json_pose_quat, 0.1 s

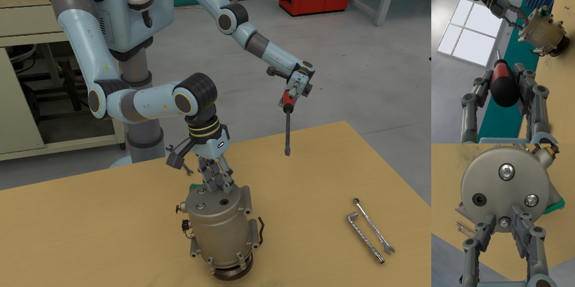R 615 -454 231, 29 -2 -96, -93 22 -29, 23. L 639 -83 253, 11 -98 14, -22 -17 -96, 30. Camera 851 -938 824, -35 67 -65, 88 47 1
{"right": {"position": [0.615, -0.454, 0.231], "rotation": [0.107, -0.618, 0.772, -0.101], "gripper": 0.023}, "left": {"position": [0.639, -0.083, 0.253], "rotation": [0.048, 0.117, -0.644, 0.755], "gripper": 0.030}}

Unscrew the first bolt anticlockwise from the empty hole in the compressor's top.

{"right": {"position": [0.614, -0.455, 0.232], "rotation": [0.130, -0.383, 0.912, -0.070]}, "left": {"position": [0.638, -0.083, 0.254], "rotation": [0.048, 0.116, -0.643, 0.756], "gripper": 0.001}}
